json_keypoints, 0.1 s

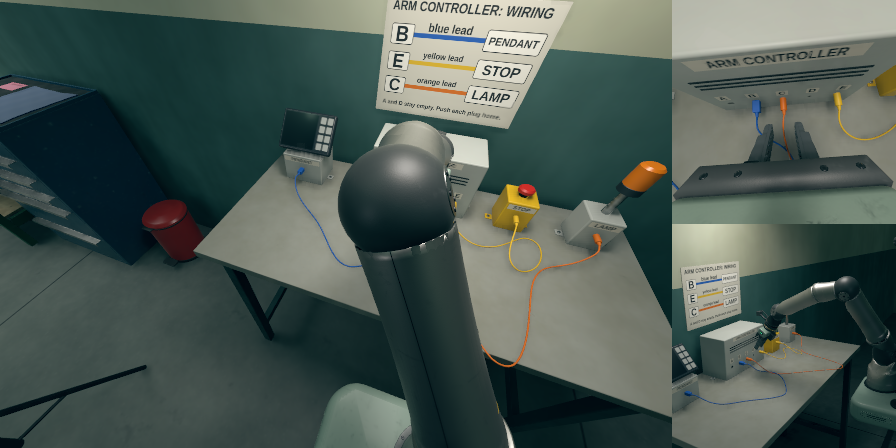R 633 133 147, 53 -1 -85, -3 -100 0, 30. Base. Camera 8 176 630, 64 22 -74, 32 -95 0
{"arm": {"points": [569.3, 134.7, 248.7, 633.8, 158.0, 147.1, 632.4, 108.1, 147.0]}, "base": [0.0, 0.0, 0.000]}

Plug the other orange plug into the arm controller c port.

{"arm": {"points": [541.8, 135.9, 280.4, 606.7, 178.5, 178.6, 604.0, 89.7, 178.6]}, "base": [0.0, 0.1, 0.000]}
